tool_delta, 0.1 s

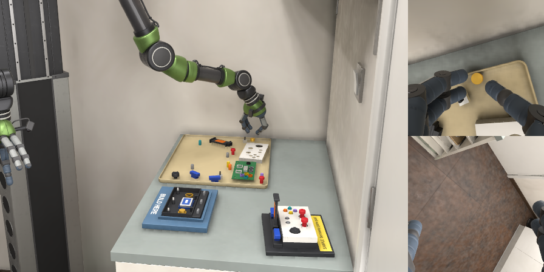R -492 530 1269, 37 82 -45, 52 -58 -63, 126, tips 0 -75 146, 12 74 147, -12 74 147. L 198 648 1992, 2 90 43, 87 20 -45, 21, tips 0 20 145, 12 -18 146, -12 -18 147. Base. Camera 1534, 0 32 95, 100 0 0

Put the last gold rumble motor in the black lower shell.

R500500500i500500500m500500500 L500501516500501500501t500500500i500500500m500500500
